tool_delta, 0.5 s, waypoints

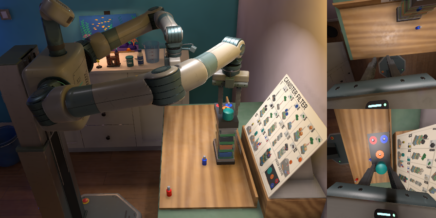R 220 648 1026, 0 100 -1, 96 0 -27, 49. L 20 670 1278, 0 100 0, 1 0 -100, 37. Base. Camera 1720, -3 52 85, 100 5 0

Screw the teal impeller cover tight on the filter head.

R499500499500500455496 L500500500 B500500500
